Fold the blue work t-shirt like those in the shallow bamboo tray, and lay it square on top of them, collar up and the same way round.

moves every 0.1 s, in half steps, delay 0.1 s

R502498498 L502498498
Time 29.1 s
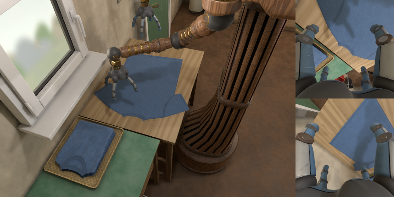C551 R481758644500600500470500405196t500390679i609500679m500609679r391500679e579694680 L437782508500600500530500595196t500610679i610500679m500390679r390500679e536718542

Li503500499r497500499
Li513500495r487500495
Li523500489r477500489
Li529500483r471500483
Li523500484r477500484
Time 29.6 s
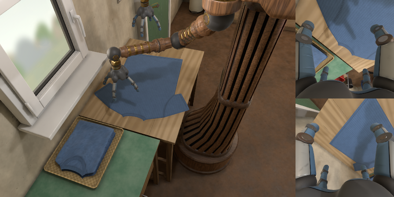C551 R481758644500600500470500405196t500390679i609500679m500609679r391500679e579694680 L437782508500600500530500595196t500610679i626500672m500390679r374500672e536718542

Li514500489r486500489
Li507500494r493500494
hold
hold
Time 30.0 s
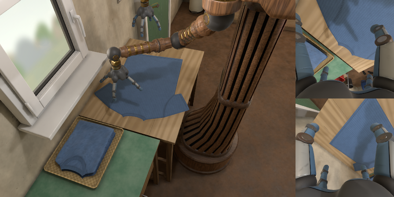C551 R481758644500600500470500405196t500390679i609500679m500609679r391500679e579694680 L437782508500600500530500595196t500610679i645500658m500390679r355500658e536718542

Ri503500499r497500499
Ri513500494r487500494
Ri523500489r477500489
Ri526500486r474500486
Ri522500486r478500486
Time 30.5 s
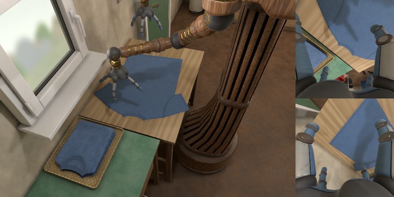C551 R481758644500600500470500405196t500390679i626500672m500609679r374500672e579694680 L437782508500600500530500595196t500610679i646500658m500390679r354500658e536718542

Ri515500488r485500488
Ri509500492r491500492
hold
Rt500501500 Lt500499500m500501500
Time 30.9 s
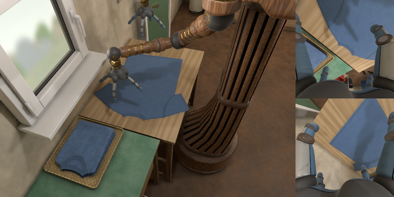C551 R481758644500600500470500405196t500390679i644500658m500609679r356500658e579694680 L437782508500600500530500595196t500610679i646500658m500390679r354500658e536718542

Rt500502501i501500500m500497501r499500500 Lt500498501m500504501
R503500495t500509503i497500503m500486504r503500503 L504500497t500491503i496500504m500514504r504500504
R505502495t500505500i500500501m500496500r500500501 L504500497500502500500t500495500i501500500m500504500r500500499
R507502495t500501500m500499500 L506500497t500493502i498500501m500510503r502500501
R510504497t500508501i497500502m500488502r503500502 L506502499500504500500t500486502i497500503m500521503r505500504
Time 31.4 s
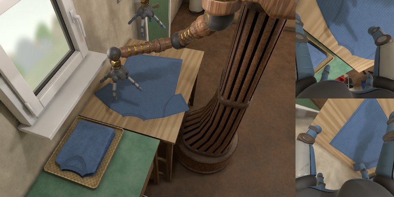C551 R481758644500600500470500405185t500397680i645500658m500601681r355500658e579694680 L438782508500600500531500595184t500603680i645500658m500399681r356500659e536719542

R512508496t500499499i500500499m500501499r500500499 L508502499500506500500t500500498i501500499m500500498r498500498
R513510494t500502498i502500498m500500498r498500498 L510502499502506500500t500502497r497500498
R515510494t500500498m500504497 L510502499502506500500t500505498m500490497
R517510493t500504499m500500498 L510502499500506500500t500490501i499500501m500513501r502500502
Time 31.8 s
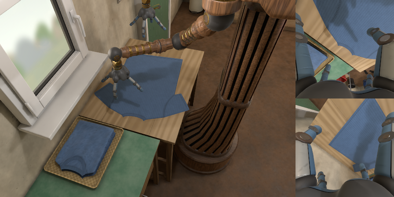C551 R484761644500600500470500405183t500398679i641500662m500600680r359500662e581695679 L439783508500600500535500594178t500600679i645500659m500402680r355500658e538720541

R519512493t500504500m500497499 L512502498500508500500t500497500i501500499m500500499r501500500
R521516493t500505500m500496500 L514502498500508500500t500495499m500501499r500500499
R523518492m500495500 L514504498500510500500t500498499i501500499m500501499r498500499
R523518492500498500500m500495500 L514504500500510500500t500487501i498500501m500519502r502500503
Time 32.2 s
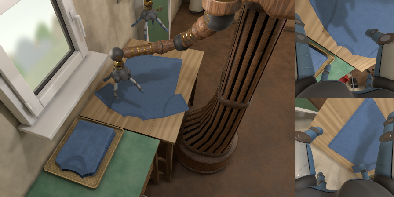C551 R488764643500600500470500405174t500404679i643500661m500597679r357500661e585697679 L442783508500600500540500591169t500594679i644500660m500405680r356500658e540721540

R525520490t500502500m500495500 L516504500500510500500t500501499i502500498m500500499r499500500
R527520490t500507500m500495500 L516504502500512500500t500499499m500500498
R529522492t500503500m500495500 L516504500500512500500t500501499m500496498
R529522492t500507500m500495500 L518504499502512500500t500497500m500502499
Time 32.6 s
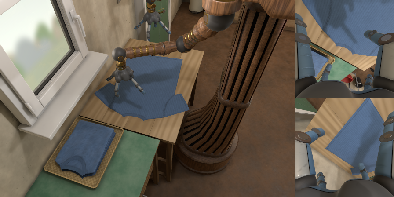C551 R493769641500600500471500404162t500410679i643500661m500591679r357500661e590700678 L445785509500600499548501587159t500590679i642500661m500411679r355500658e544724539

R529524492t500501500m500495500 L520506501502514500500t500495500m500504500
R529524490t500507500m500495500 L520506499500514500500t500494500m500505500
R531526489t500501500m500495500 L518506499500514500500t500496500m500505500
R533526491500498500500t500507500m500495500 L518506501500514500500m500505500
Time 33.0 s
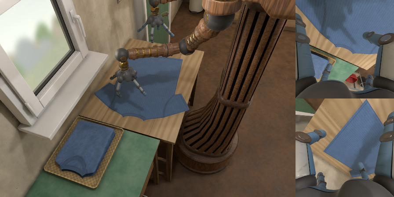C551 R499775640500600500471500404151t500415679i643500661m500585679r357500661e596703677 L449786509500600500557500582149t500584679i643500661m500416679r354500658e549727536

R533526491t500502500m500494500 L520506501500514500500t500498500m500505500
R535528491t500507500m500494500 L522506499500514500500m500505500
R535528491t500502500m500494500 L522506501502514500500t500497500m500505500
R535528489t500507500m500495500 L523506503502516500500t500497500m500505500
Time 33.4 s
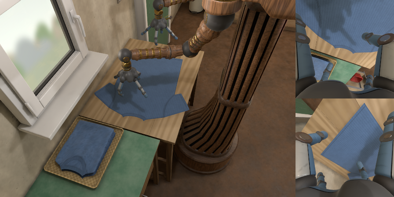C551 R506781639500600500471500404140t500420679i643500661m500579679r357500661e603705676 L453787510499600500566501575141t500582679i643500661m500421679r354500658e554729534

R535528489t500503500i502500498m500490500r498500498 L522508501500516498500t500496500m500505500
R535528489502498500500t500513499i499500501m500477498r501500501 L522508501500514498500t500491500m500505500
R535528491t500501500i503500497m500496500r497500497 L522506501500514500500t500494500i502500498m500511500r501500501
R535530491t500503500i504500496m500500501r496500496 L522506501500516500500t500485499i498500501m500524497r505500504
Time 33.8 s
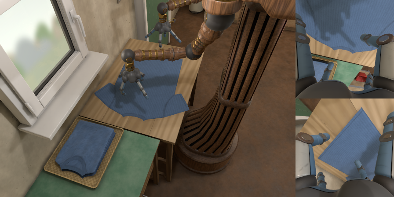C551 R514788637500600500472500404115t500429679i641500662m500563678r359500662e610707674 L458789511500600500574500567128t500575679i643500661m500427679r354500658e558732531

R535530491t500504500i504500496m500497500r496500496 L522506499500516500500t500501500i503500497m500503500r500500499
R535528489t500512499i499500500m500485498r501500500 L520506501502516500500t500497500m500499500r498500498
R535528489t500502500i504500496m500499500r496500496 L520506501502516500500m500496501
R535528491500498500500t500503500m500502501 L522508501500516498500t500495500r498500499
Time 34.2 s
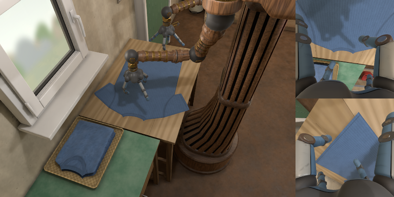C551 R521795635500600500472500404103t500436678i639500663m500557678r361500663e616708672 L462791512500600500582500557115t500570679i641500662m500436678r355500658e564735527

R535528491m500503501 L522506501500514498500t500495500
R535528491t500505500 L522506499500514500500t500495500m500503500
R533528491t500505500 L520506501500516500500t500495500m500504500
R533528489t500505500m500496500 L520506501500514500500t500495500m500504500
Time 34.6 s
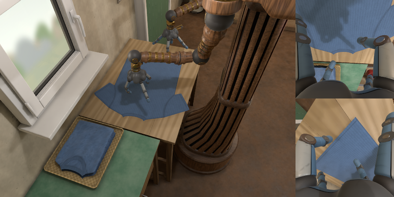C551 R528802633500600500473500404104t500437679i640500662m500561679r360500662e622709671 L467792512500600500588501547106t500564679i642500662m500438678r355500658e569737524

R533526491t500505500m500496500 L520506501500514500500t500495500m500504500
R531526491t500505500m500495500 L520506499500514500500t500495500m500504500e514500498
R531524491500498500500t500505500m500495500 L518506499502514498500t500495500m500504500e511496508
R529524490t500505500m500495500 L518506499502512498500t500495500m500504500e512492512
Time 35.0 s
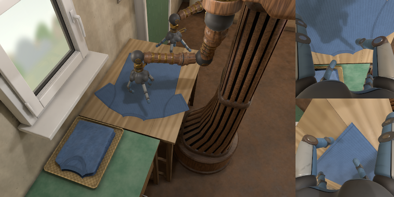C551 R535808632500600500473500404094t500443679i640500662m500556679r359500662e628709670 L471794513499600500593501537096t500558679i642500662m500443678r355500658e573738522

R529524492t500501500m500499500 L518504501500512500500t500495500m500504500e514492514
R527522492t500509498i504500497m500486497r496500497e509494503 L518504501500512500500t500495500m500504500e517492516
R527520492t500502500i506500495m500498500r495500495e495480519 L516504500500512500500t500495500m500504500e512492514
R525518492t500504501m500496501e493478519 L514504500500510500500t500495500m500504500e512490514
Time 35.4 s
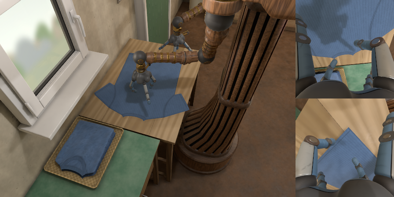C551 R541813631500600500474500403079t500450678i642500661m500548678r358500661e631708669 L474795513500600500596500528085t500552679i642500662m500447678r355500658e577736525

R523518492t500502501m500499501r497500497 L514504500500510500500t500495500m500504500e511490517
R521518493t500504500i501500499m500496500 L514504498500510500500t500495500m500504500e511490517
R521516493t500505500m500495500 L514504500500508500500t500495500m500504500e509488517
R519514493t500505500m500495500 L514504498498508500500t500495500m500504500e507488517
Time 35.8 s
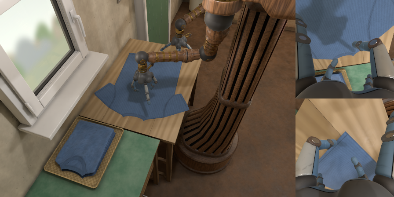C551 R546818629500600500474500403073t500453679i645500658m500546679r354500657e632706671 L477796514500600500598500521074t500545679i642500662m500452678r355500658e580734528

R518512495500498500500t500505500m500496500 L512502500498508500500t500496500m500504500e507488519
R516512496t500505500m500495500e501496504 L510502501500506500500t500495500m500504500e503488520
R514510496t500505500m500495500e493490509 L508502499500504500500t500496500m500504500e501486518
R512508496t500505500e491490509 L506502499500504500500t500495500m500509500e501486518
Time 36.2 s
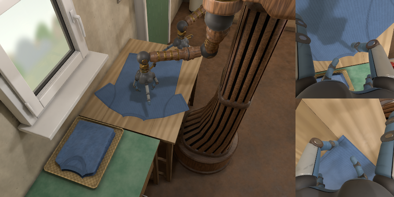C551 R549821629500600500475500403062t500460679i644500659m500541679r354500657e633706671 L479797514500600500599500516064t500539679i642500662m500456678r355500658e582731532

R508504497t500505500m500495500 L506500499500504500500t500496500m500504500e499486520
R507502495t500505500m500495500 L506500497t500495500m500504500e497486521
R505502495t500504500m500495500 L506500497500502500500m500504500e497484523
Rt500504499i501500499m500494498r501500501 Le496488517
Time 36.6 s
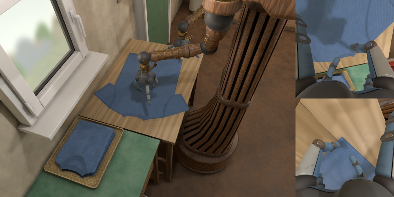C551 R551822628500600500475500403050t500466679i644500659m500535679r354500657e633704672 L480797514500600500599500513052t500534679i642500662m500462678r355500658e582728536

Rt500511495i498500502m500484493r506500505 Lm500504500
R502498498t500502499i501500499m500496499r500500501 Lt500498499m500502499
Rt500505498i499500501m500492497r504500504 Lt500492497i502500498m500510496r502500501
Rt500494503i503500497m500508504r497500497 Lt500499500i504500496m500501500r499500499
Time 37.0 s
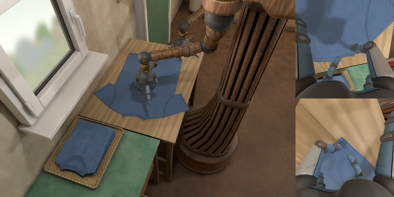C551 R551822628500600500475500403033t500473676i643500660m500525675r357500660e633705672 L480797514500600500599500513046t500532678i642500662m500466678r355500659e582727538

Lt500496498i502500498m500507497r501500500
Lt500505502i505500495m500497503r496500496
R501496496i504500496r495500496 L501498496i505500496m500498502r495500496
Rr495500496 Lt500504502r497500497
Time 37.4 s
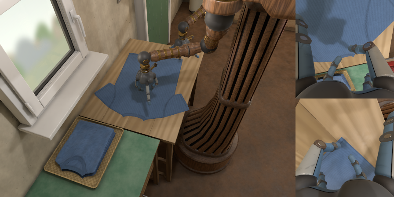C551 R551822628500600500475500403044t500468679i642500661m500531678r359500662e633705672 L480797514500600500599500513040t500530678i640500663m500470677r360500662e582727538

Lr495500496
Ri505500496r497500497 Li504500496
hold
Ri503500497 Li503500497
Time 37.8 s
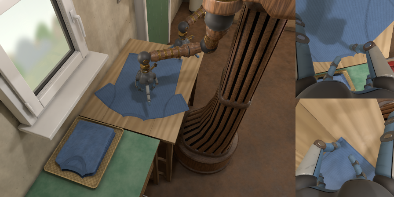C551 R551822628500600500475500403045t500468679i645500659m500532679r355500658e633704672 L480797514500600500599500513044t500532679i643500660m500468679r354500658e582727538

Li505500496e504518475
Li503500497e509532450
Li503500497e510536442
Li501500499e506534443
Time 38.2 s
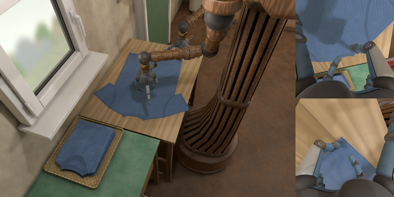C551 R551822628500600500475500403045t500468679i646500657m500532679r354500657e633704672 L480797514500600499599500513044t500532679i645500658m500468679r354500658e583730533

Le504532443
L502500498e500530443
Le498528444
Le496526444
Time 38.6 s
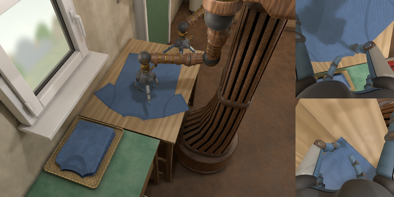C551 R551822628500600500475500403045t500468679i646500657m500532679r354500657e633704672 L481797514500600499599500513044t500532679i646500657m500468679r354500658e584737520

R502498498 Le495520452
L501498496
hold
hold
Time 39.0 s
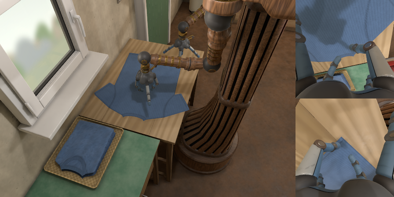C551 R551822628500600500475500403045t500468679i646500657m500532679r354500657e633704672 L480797514500600500599500513044t500532679i646500657m500468679r354500658e584741511

hold
L500498500
L498496502
L493494505500502502500
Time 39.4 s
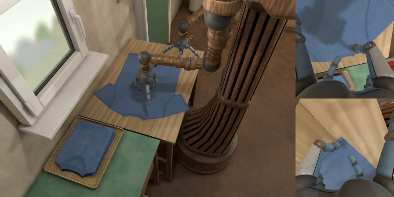C551 R551822628500600500475500403045t500468679i646500657m500532679r354500657e633704672 L480797514500600500599500513044t500532679i646500657m500468679r354500658e584741511

L488490512503506504500
L485484518503506506500e490506487
L483480523503506508500e489508483
L480478529503510508500e488506486
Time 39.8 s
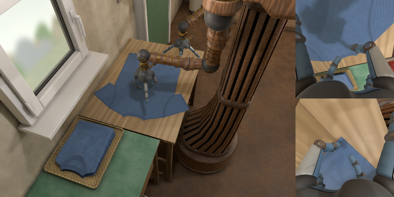C551 R551822628500600500475500403045t500468679i646500657m500532679r354500657e633704672 L477794518497600501600503509044t500532679i646500657m500468679r354500658e582742510

L479476534503512510500e484506486
L478472540503512510500e483508482
L480470545505514509500e481508481
L483470547506516511500e481508479
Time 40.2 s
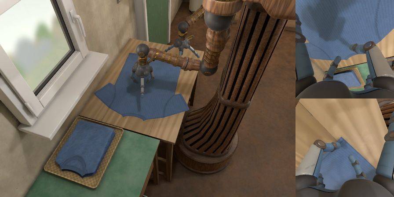C551 R551822628500600500475500403045t500468679i646500657m500532679r354500657e633704672 L472789527491600503600509501044t500532679i646500657m500468679r354500658e579744506

L486468553506516511500e480510477
L492468556506518511500e478510473
L499470559505520509500e477508471
L507474562503522510500e477508469
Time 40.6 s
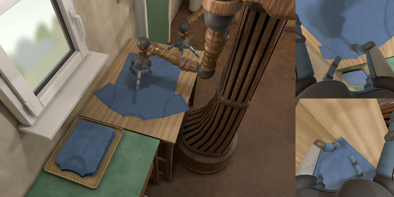C551 R551822628500600500475500403045t500468679i646500657m500532679r354500657e633705672 L469782539484598508598517488044t500532679i646500657m500468679r354500658e574746501

L513478561503524510500e477508465
L516486556503524508500e474508461
L510504537503524506500e469508452
L498528514501524504500e465510443
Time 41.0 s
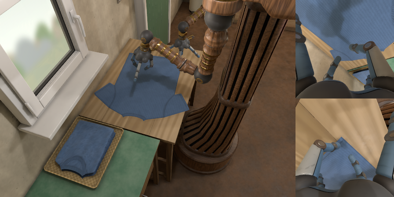C551 R551822628500600500475500403045t500468679i646500657m500532679r354500657e633704672 L471778553480597512593523471044t500532679i646500657m500468679r354500658e569747494

L491542495499526504500e464508435
L491540483495528507500
L497528478492532511500e476504433
L507522477490536512500e482502434
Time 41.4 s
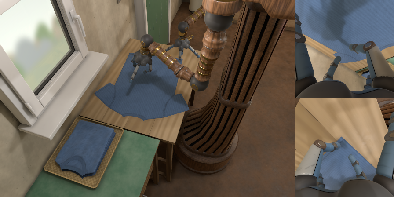C551 R551822628500600500475500403045t500468679i646500657m500532679r354500657e633704672 L470786552478597512584525452045t500532679i646500657m500468679r354500658e562749480

L516526473488536512500e490500435
L524532472487538510500e496498436
L533538467487536506500e501496437
L541542466486536504500e507494438
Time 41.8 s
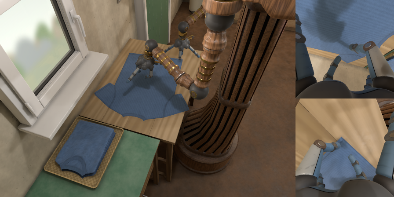C551 R551822628500600500475500403045t500468679i646500657m500532679r354500657e633704672 L473793546473596510565526428045t500532679i646500657m500468679r354500658e559749464

L549546464486536502500e511492440
L559550461486534498500e516490443
L567550460487532496500e520490444
L575548460491526493500e522488442
